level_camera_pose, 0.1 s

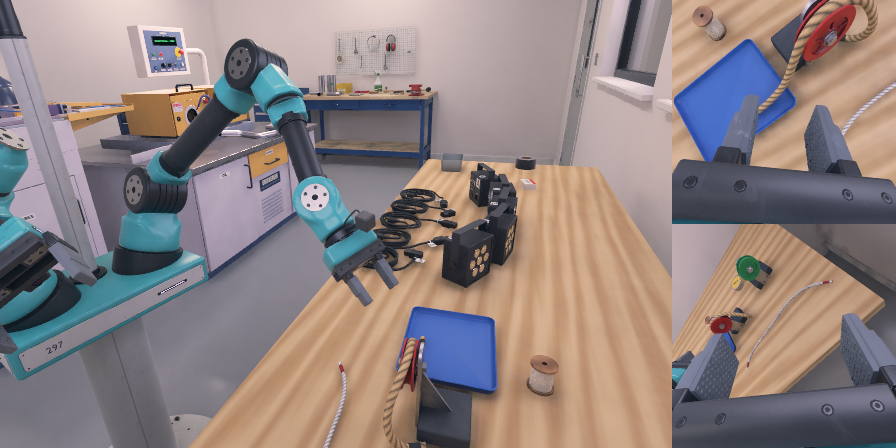R -345 242 379, 72 49 -49, -69 48 -54, 94. L 56 368 588, 52 68 -51, -84 31 -44, 44. Camera 1329, -2 38 92, 100 4 0
R414561345572549451431548446094 L514592397552568449416531456044

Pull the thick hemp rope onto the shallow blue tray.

L518602392551569449415534460040
